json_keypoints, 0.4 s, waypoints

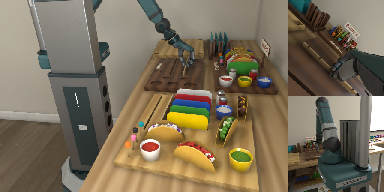R 62 -542 42, -1 -2 -100, -1 -100 2, 1, tips 15 38 124, 21 55 126, 4 54 125. Base. Camera -1150 -582 495, 86 20 -46, 19 -98 -6
{"arm": {"points": [63.2, -539.0, 161.8, 61.7, -531.6, 41.6, 61.5, -552.4, 42.1], "thumb": [14.8, 38.5, 124.4], "index": [20.8, 54.6, 125.5], "middle": [3.7, 53.9, 125.4]}, "base": [0.0, 0.0, 0.000]}

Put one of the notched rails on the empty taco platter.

{"arm": {"points": [63.9, -540.1, 159.5, 61.7, -532.0, 39.4, 61.7, -552.0, 39.7], "thumb": [14.9, 43.2, 123.1], "index": [20.6, 51.9, 124.8], "middle": [4.4, 52.0, 124.5]}}
